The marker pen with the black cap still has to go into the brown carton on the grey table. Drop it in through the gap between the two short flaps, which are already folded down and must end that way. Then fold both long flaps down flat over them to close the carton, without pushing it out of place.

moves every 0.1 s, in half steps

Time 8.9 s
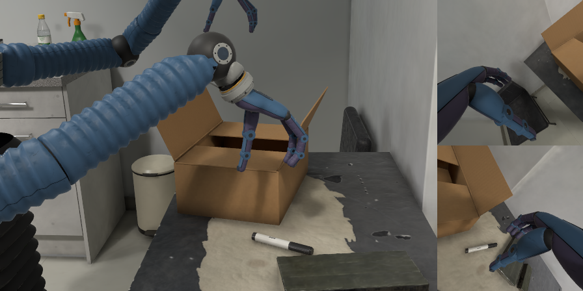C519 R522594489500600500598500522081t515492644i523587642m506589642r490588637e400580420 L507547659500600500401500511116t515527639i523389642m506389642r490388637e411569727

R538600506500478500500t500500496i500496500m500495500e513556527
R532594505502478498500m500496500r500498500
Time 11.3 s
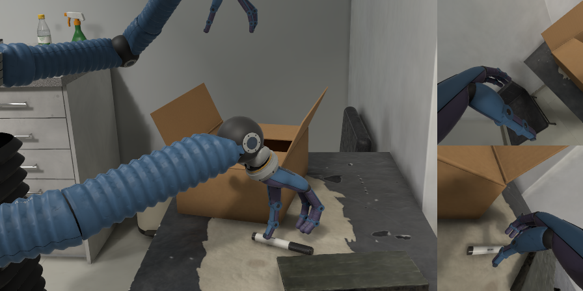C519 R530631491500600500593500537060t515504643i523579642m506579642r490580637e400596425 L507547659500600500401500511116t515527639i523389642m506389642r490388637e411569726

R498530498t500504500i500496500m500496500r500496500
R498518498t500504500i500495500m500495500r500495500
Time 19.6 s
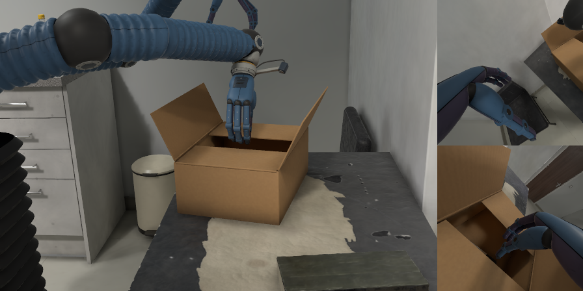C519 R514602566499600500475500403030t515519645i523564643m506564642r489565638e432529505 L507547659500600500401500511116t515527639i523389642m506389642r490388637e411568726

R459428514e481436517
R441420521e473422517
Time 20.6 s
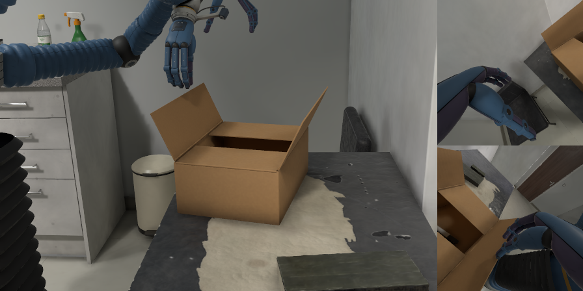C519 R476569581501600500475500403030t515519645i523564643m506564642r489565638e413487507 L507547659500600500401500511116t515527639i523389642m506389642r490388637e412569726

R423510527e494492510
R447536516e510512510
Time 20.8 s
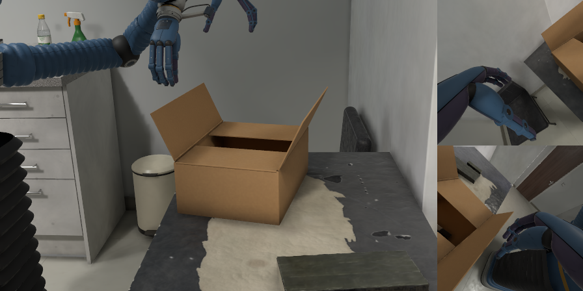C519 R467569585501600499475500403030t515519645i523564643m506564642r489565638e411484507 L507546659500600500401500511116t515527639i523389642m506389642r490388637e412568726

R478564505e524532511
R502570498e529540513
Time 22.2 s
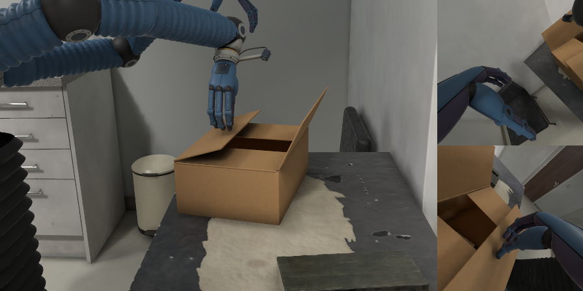C519 R505596571499600500475500403030t515519645i523564642m506564642r489565638e429518506 L507546659500600500401500511116t515527639i523389642m506389642r490388637e411568726

R514534493e515544513
R508524494e512540505
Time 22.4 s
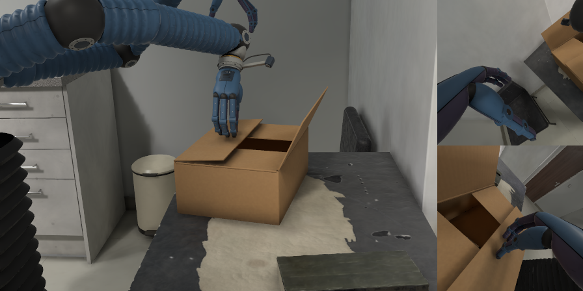C519 R506600571499600500475500403030t515519645i523564642m506564642r489565638e430521506 L507547659500600500401500511116t515527639i523389642m506389642r490388637e412569726

R504510496
R502498496
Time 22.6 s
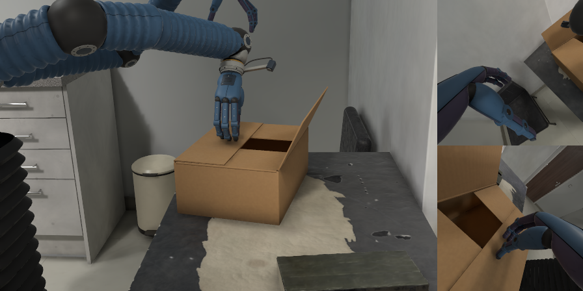C519 R507602570500600500475500403030t514519645i523564642m506564642r489565638e431524505 L507547659500600500401500511116t515527639i523389642m506389642r490388637e411568726

R506478492
R515458485
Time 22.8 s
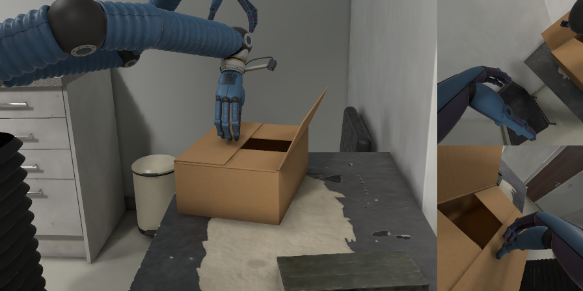C519 R508601570500600500475500403030t515519645i523564642m506564642r489565638e431523505 L507547659500600500401500511116t515527639i523389642m506389642r490388637e411568726

R533438471500494496500
R550430460500488492500
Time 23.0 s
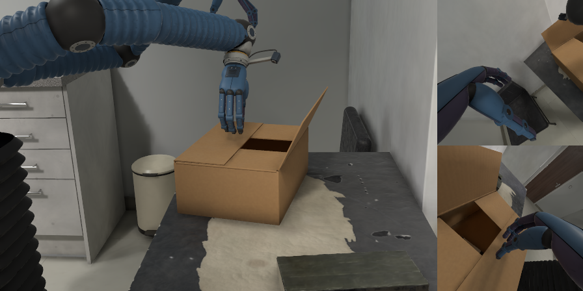C519 R512595567501600500476500403030t515519645i523564642m506564642r489565638e430521505 L507547659500600500401500511116t515527639i523389642m506389642r490388637e411568726

R562428449500484490500
R566432447501480488500
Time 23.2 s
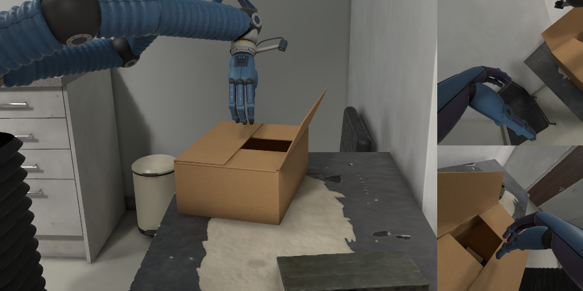C519 R517590564503600500480501402030t515519645i523564642m506564642r489565638e429518504 L507547659500600500401500511116t515527639i523389642m506389642r490388637e411568726

R569434445501480488500
R571436445501480488500
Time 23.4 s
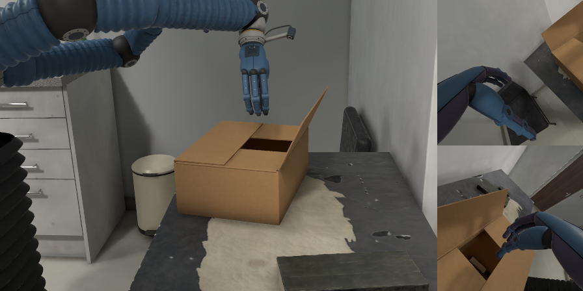C519 R526581557508600501489502401030t515519645i523564642m506564642r489565638e428516503 L507547659500600500401500511116t515527639i523389642m506389642r490388637e411568726

R573438445501480488500
R576444447501480486500
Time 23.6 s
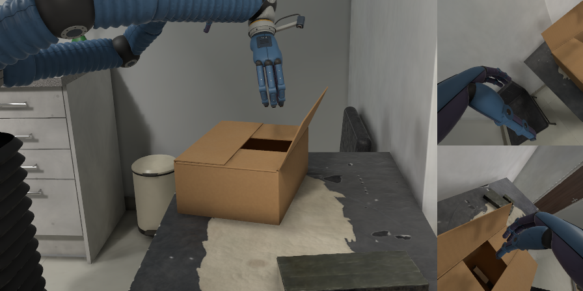C519 R534575552511599502497502400030t515519645i523564642m506564642r489565638e428515502 L507547659500600500401500511116t515527639i523389642m506389642r490388637e411568726

R584454448501480486500
R588466450501480486500
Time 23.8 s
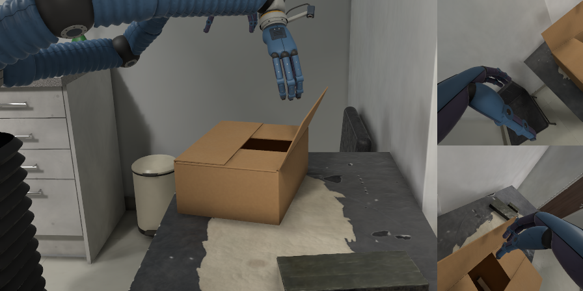C519 R544570546515599503504503400030t515519645i523564642m506564642r489565638e428515503 L507547659500600500401500511116t515527639i523389642m506389642r490388637e411568726

R586484458499480486500e521556531
R578502465499480486500e527574525
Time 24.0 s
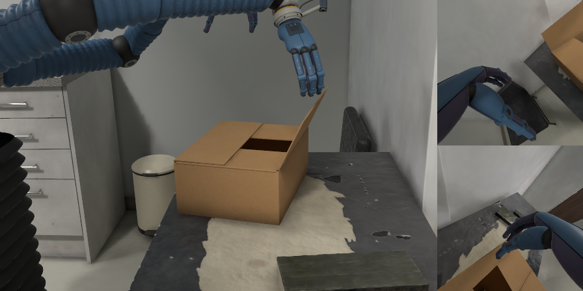C519 R553568542519598504512502401030t515519645i523564642m506564642r489565638e429519505 L507547659500600500401500511116t515527639i523389642m506389642r490388637e411568726

R557532475500486490500e525582517
R533554483e519576513
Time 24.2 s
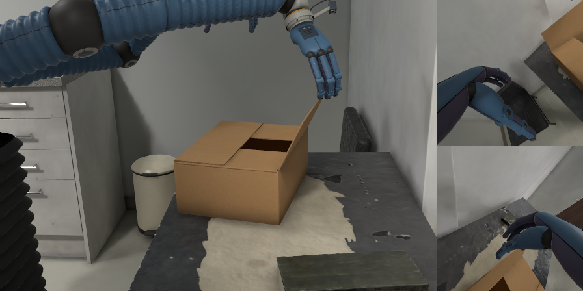C519 R561571539522597506517502402030t515519645i523564642m506564642r489565638e432526505 L507547659500600500401500511116t515527639i523389642m506389642r490388637e411569726

R506568494500498496500
R484568503
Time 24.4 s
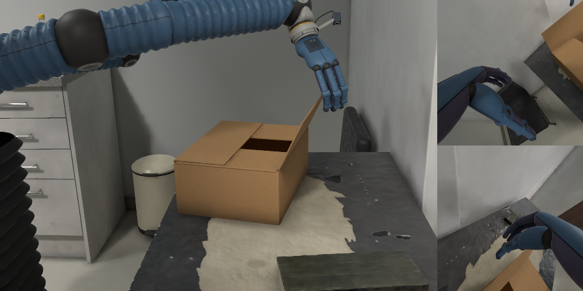C519 R562578539523597506518502402030t515519645i523564642m506564642r489565638e433531504 L507546659500600500401500511116t515527639i523389642m506389642r490388637e411568726

R457548512
R439516519
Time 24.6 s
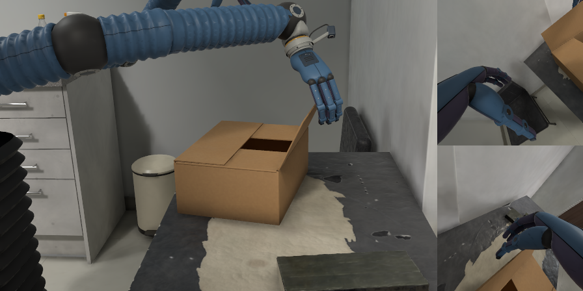C519 R559584540523597506518501402030t515519645i523564642m506564642r489565638e433532498 L507547659500600500401500511116t515527639i523389642m506389642r490388637e411568726

R425490525
R415486530e486470463
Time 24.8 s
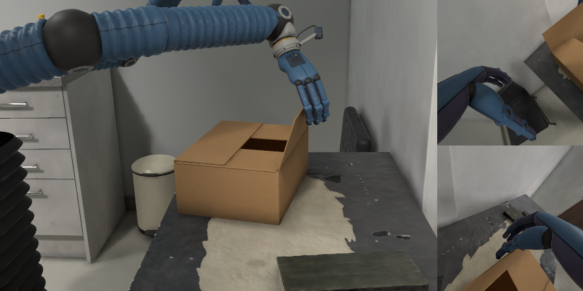C519 R551584542524597506518501402030t515519645i523564642m506564642r489565638e431529491 L507546659500600500401500511116t515527639i523389642m506389642r490388637e411568726

R413494530e485472467
R413506530e487480471
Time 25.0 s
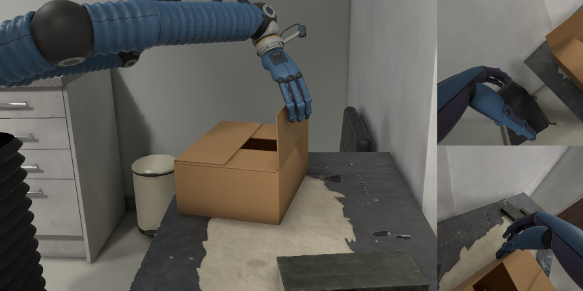C519 R542584546524597506518501402030t515519645i523564642m506564642r489565638e429524486 L507547659500600500401500511116t515527639i523389642m506389642r490388637e411569726

R417520528
R421534526
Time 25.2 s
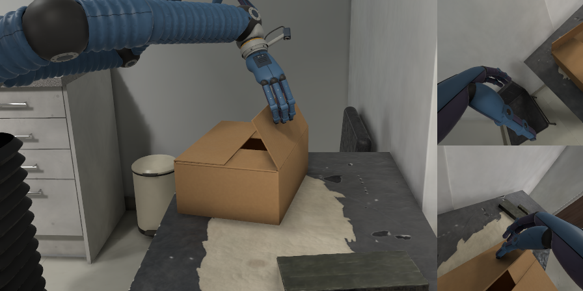C519 R534585549524597506518501402030t515519645i523564642m506564642r489565638e428522482 L507546659500600500401500511116t515527639i523389642m506389642r490388637e411568726

R433548523
R445554518
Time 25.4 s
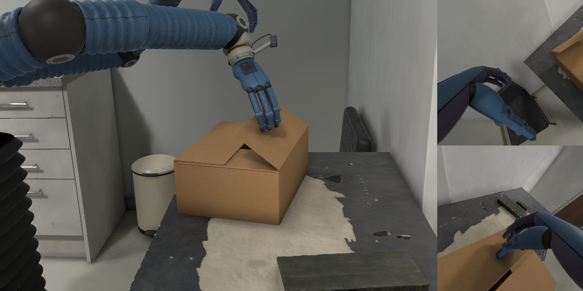C519 R528589551524597506518501402030t515519645i523564642m506564642r489565638e427523480 L507547659500600500401500511116t515527639i523389642m506389642r490388637e411569726

R459550512
R472542509
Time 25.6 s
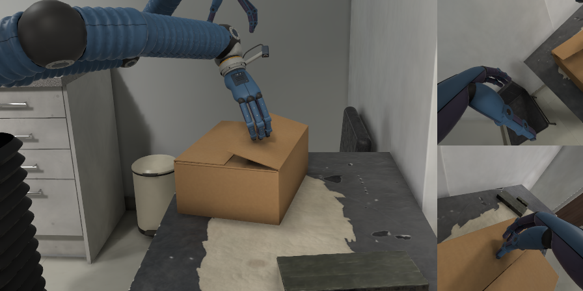C519 R523595553524597506518501402030t515519645i523564642m506564642r489565638e427525478 L507547659500600500401500511116t515527639i523389642m506389642r490388637e411569726

R482530505
R486522501
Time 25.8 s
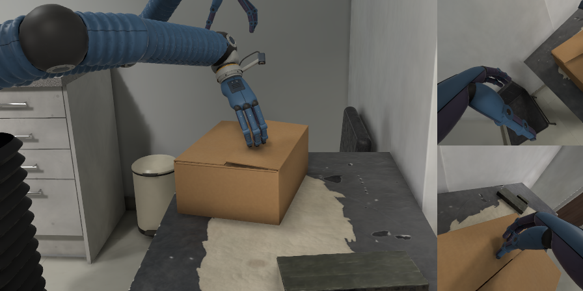C519 R520601554524597506518501402030t515519645i523564642m506564642r489565638e428527478 L507547659500600500401500511116t515527639i523389642m506389642r490388637e411569726

R492510500
hold
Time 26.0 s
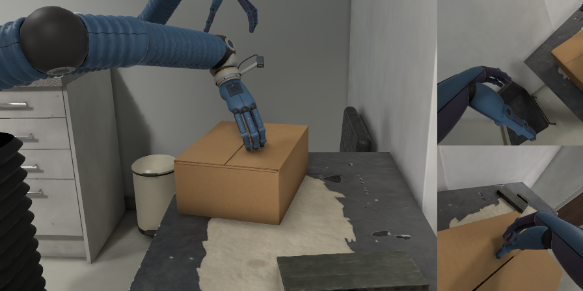C519 R519602554524597506518501402029t515519645i523564642m506563642r489564638e428527478 L507547659500600500401500511116t515527639i523389642m506389642r490388637e411569726

hold
hold
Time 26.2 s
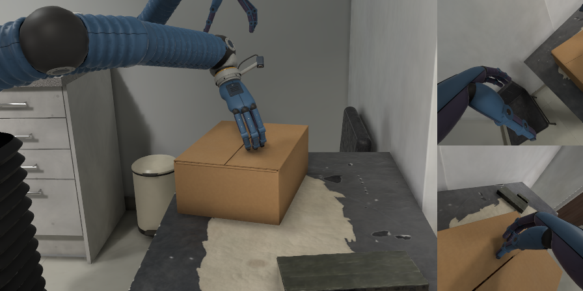C519 R519602554523597506518501402029t515519645i523564642m506563642r489564638e428527478 L507547659500600500401500511116t515527639i523389642m506389642r490388637e411569726

R498478500r500500499
R496454500t500497499i500502500m499504500r500503499
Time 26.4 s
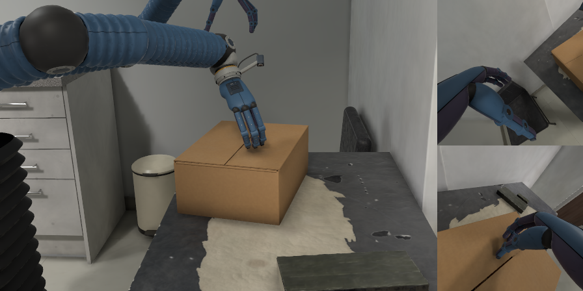C519 R519601554523597506518501402030t515519645i523564642m506564642r489564638e428527478 L507547659500600500401500511116t515527639i523389642m506389642r490388637e411569726

R490424498t500493499i500506500m500507500r500507500
R482408493t500490499i500509500m500509500r500509500
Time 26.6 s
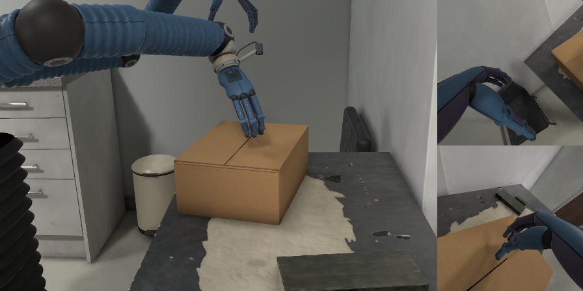C519 R518592554523597506518502402038t515515644i523568642m506569642r489569637e427523477 L507547659500600500401500511116t515527639i523389642m506389642r490388637e411569726

R466402490t500489499i500511500m500510500r500510500
R454404490t500488499i500511501m500510500r500510500e470436489
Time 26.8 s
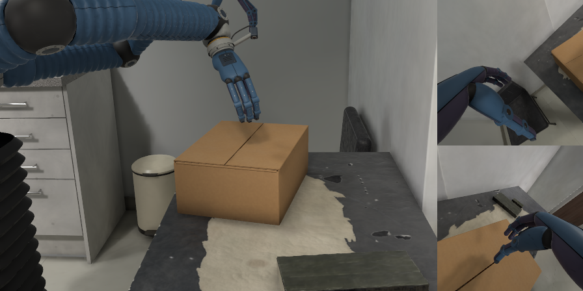C519 R515582553524597506518502402052t515508644i523575642m506575642r489576637e424518475 L507547659500600500401500511116t515527639i523389642m506389642r490388637e411568726

R447418488t500488499i500511501m500511500r500511500e464424492
R447430488t500489498i500510500m500511500r500511500e468438491
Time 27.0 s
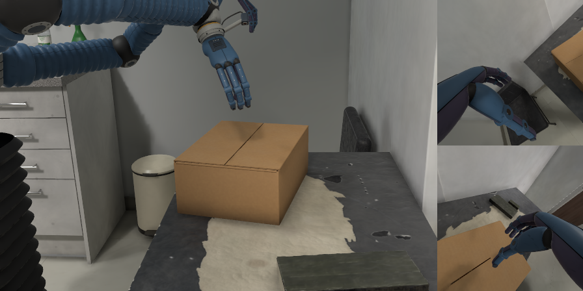C519 R511575552524597506518502402063t515502643i524581643m506580642r489581637e420509474 L507547659500600500401500511116t515527639i523389642m506389642r490388637e411569726

R458452490t500489498i499510500m500511500r500511500e478460495
R474472493t500490501i499511500m500511500r500511500e488474503
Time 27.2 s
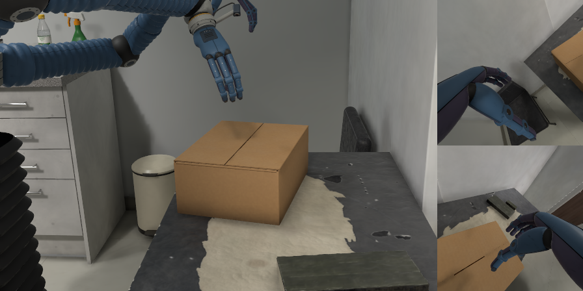C519 R505569551524597506518502402080t515494642i523589643m506589642r489590637e417504472 L507546659500600500401500511116t515527639i523389642m506389642r490388637e411568726

R488488495t500487499i500511500m500510500r500511500
Rt500489499i500511500m500510500r500511500
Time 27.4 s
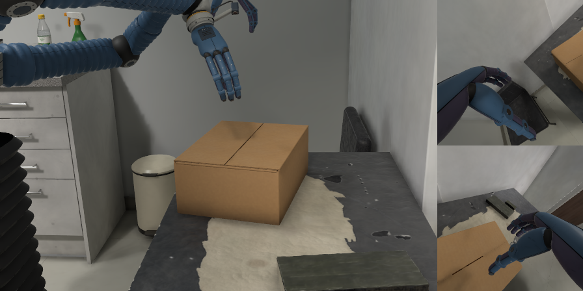C519 R505569551524597506518502402095t515487643i523596643m506596642r489597637e415502472 L507547659500600500401500511116t515527639i523389642m506389642r490388637e411568726

Rt500489498i500510500m500511500r500511500
Rt500490498i500510500m500511500r500510500
